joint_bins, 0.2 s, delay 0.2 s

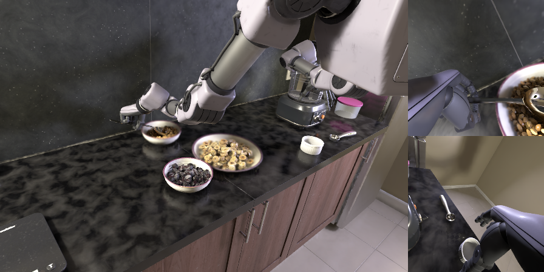R joints 40 -10 54 -36 -114 129, 557 -268 199, 9 1 -100, -62 -78 -6, 96, tips 15 -12 123, 26 105 124, 5 106 125, -16 106 122, -40 102 103. L joints 27 13 43 -27 -39 54, 605 489 69, 8 13 -99, -74 -65 -14, 0, tips 14 -42 107, 21 -48 109, 5 -45 64, -12 -43 56, -28 -40 52. Torso joints 706. Base. Camera -398 456 593, 85 -22 -48, -21 -97 8

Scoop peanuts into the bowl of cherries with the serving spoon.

128 128 128 128 128 128 255 128 128 128 128 128 128 128 128 128 128 128 128 128 128 128 129 136 130 170 130 107 0 128 128 128 128 128 128 128 128 128 128 128 128 128 128 128 128 128 128 128
